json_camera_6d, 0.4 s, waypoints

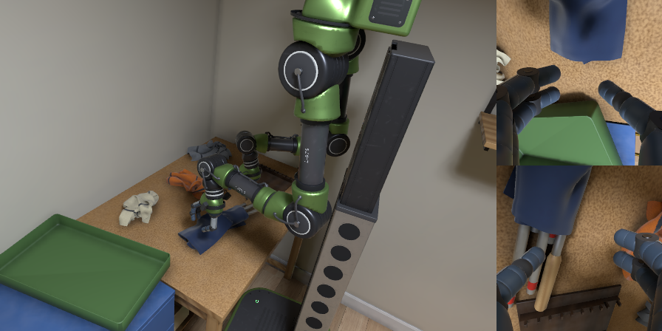R -36 105 1380, -38 69 61, -84 -54 9, 66, tips 0 -42 146, 12 41 147, -12 41 147. L -168 200 1166, -43 65 63, 58 73 -35, 36, tips 0 27 145, 12 -26 146, -12 -26 147. Base. Camera 939, 13 -84 -52
{"right": {"position": [-0.036, 0.105, 1.380], "rotation": [-0.390, 0.477, -0.788, -0.838, -0.539, 0.088], "gripper": 0.066, "thumb": [0.000, -0.042, 0.146], "index": [0.012, 0.041, 0.147], "middle": [-0.012, 0.041, 0.147]}, "left": {"position": [-0.168, 0.200, 1.166], "rotation": [0.688, -0.215, 0.693, 0.585, 0.730, -0.354], "gripper": 0.036, "thumb": [0.000, 0.027, 0.145], "index": [0.012, -0.026, 0.146], "middle": [-0.012, -0.026, 0.147]}, "base": [0.000, 0.000, 0.000]}

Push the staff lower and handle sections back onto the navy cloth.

{"right": {"position": [0.000, 0.101, 1.409], "rotation": [-0.489, 0.411, -0.769, -0.808, -0.546, 0.222], "gripper": 0.103, "thumb": [0.000, -0.061, 0.146], "index": [0.012, 0.060, 0.147], "middle": [-0.012, 0.060, 0.147]}, "left": {"position": [-0.168, 0.200, 1.166], "rotation": [0.688, -0.215, 0.693, 0.585, 0.730, -0.354], "gripper": 0.036, "thumb": [0.000, 0.027, 0.145], "index": [0.012, -0.026, 0.146], "middle": [-0.012, -0.026, 0.146]}, "base": [0.000, 0.000, 0.000]}
